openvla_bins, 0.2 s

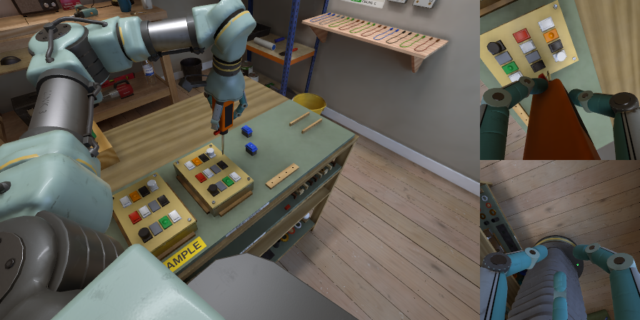R 517 255 357, 0 70 72, -14 71 -69, 38, tips 0 -27 146, 23 14 146, -23 13 147. L -46 -113 611, -12 55 83, -72 -62 31, 34, tips 0 20 141, 30 -8 145, -21 -11 144. Base. Head 36 46. Camera 582, 0 -69 -72

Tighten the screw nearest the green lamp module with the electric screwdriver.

128 128 128 128 128 128 68 128 128 128 128 128 128 128 128 128 146 143 114 127 149 148 36 128 129 129 128 128 128 128 128 128 128 128 128 128 128
